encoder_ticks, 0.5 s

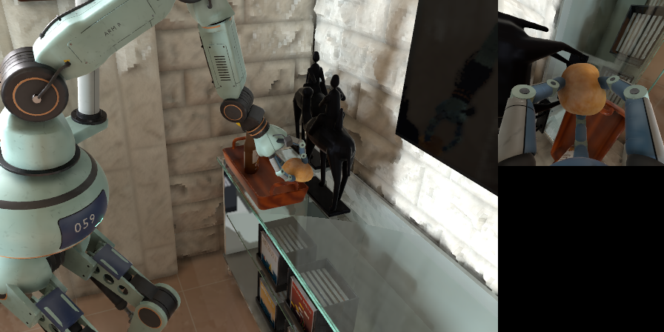R joints -51 45 112 -139 28 -30, 374 440 688, 53 33 -78, -65 -43 -63, 55, tips 0 -35 147, 31 18 147, -31 18 147. Torso joints 155. Camera 705 -599 1272, -36 80 -47, 91 41 0
1473,2555,3317,471,2372,1707,55,0,-35,147,31,18,147,-31,18,147,155

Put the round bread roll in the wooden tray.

1346,2578,3268,676,2326,1542,51,0,-34,146,28,16,146,-28,17,146,155
